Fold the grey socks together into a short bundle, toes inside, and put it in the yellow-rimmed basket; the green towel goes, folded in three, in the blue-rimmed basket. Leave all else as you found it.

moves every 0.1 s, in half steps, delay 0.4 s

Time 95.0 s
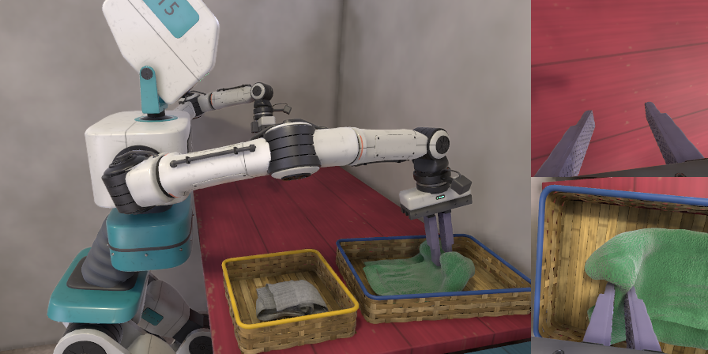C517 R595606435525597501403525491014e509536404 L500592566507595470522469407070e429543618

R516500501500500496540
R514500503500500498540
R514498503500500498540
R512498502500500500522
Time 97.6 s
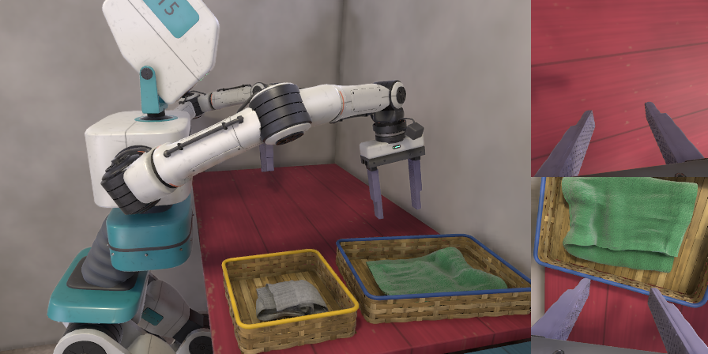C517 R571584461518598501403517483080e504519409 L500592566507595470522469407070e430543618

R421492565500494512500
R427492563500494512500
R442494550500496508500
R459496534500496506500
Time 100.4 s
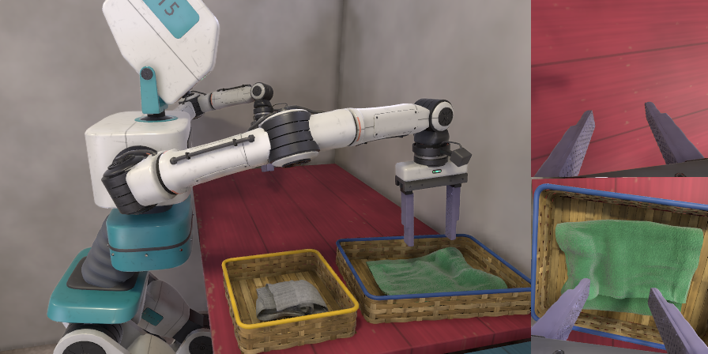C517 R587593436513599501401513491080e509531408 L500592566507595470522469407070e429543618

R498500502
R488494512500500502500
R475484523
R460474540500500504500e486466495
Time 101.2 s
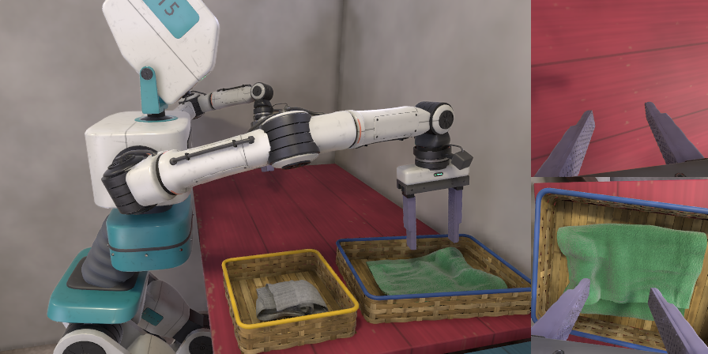C517 R586593436513599500401513491080e508531407 L500592566507595470522469407070e430543618

R437462564502500506500
R440464558500500506500
R444466556500500506500
R456474542500500506500
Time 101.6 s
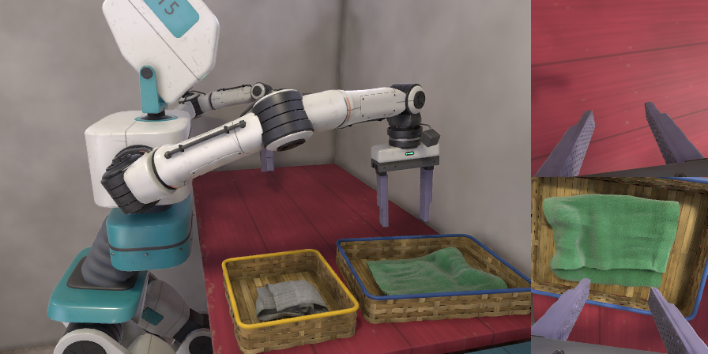C517 R574585449510600500401509491080e505522407 L500592566507595470522469407070e430543618

R469484529
R483492515
hold
hold
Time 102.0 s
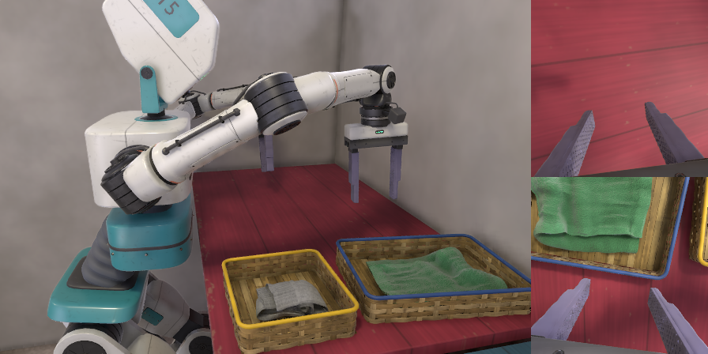C517 R559576463505600500401505491080e502516411 L500592566507595470522469407070e430543618

hold
R500500500500500502500
hold
hold
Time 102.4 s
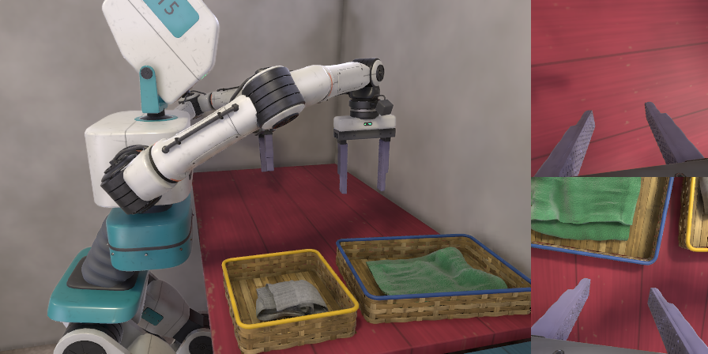C517 R556575466504600500400504491080e502515412 L500592566507595470522469407070e430543618

hold
hold
hold
hold
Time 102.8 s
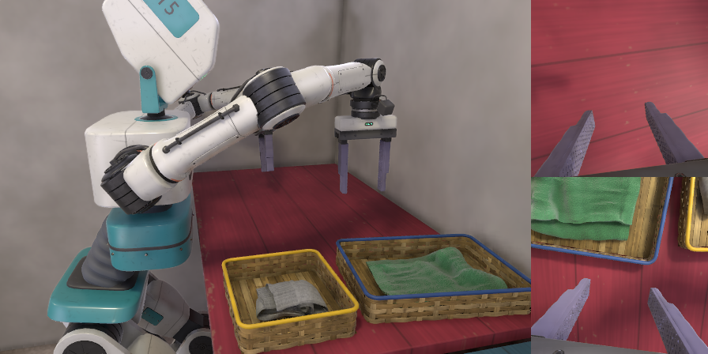C517 R556575466503600500400503491080e502515412 L500592566507595470522469407070e429543618

hold
hold
hold
hold
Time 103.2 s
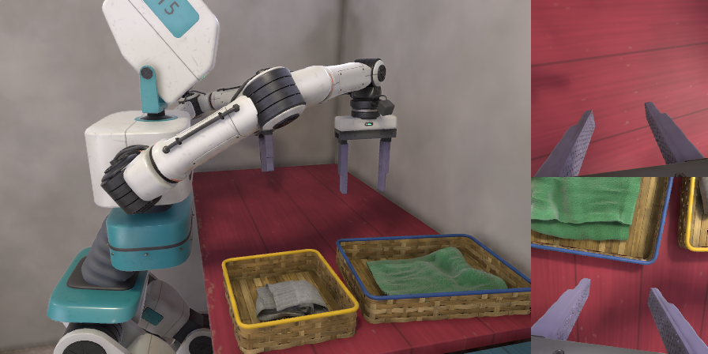C517 R556575466503600500400503491080e502515412 L500592566507595470522469407070e429543618

hold
hold
hold
hold
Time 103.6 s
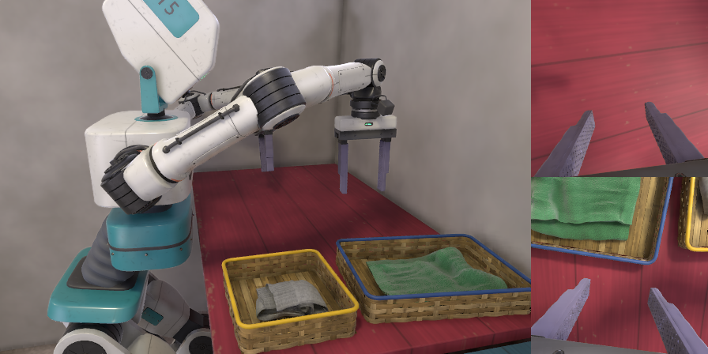C517 R556575466503600500400503491080e502515412 L500592566507595470522469407070e429543618

done
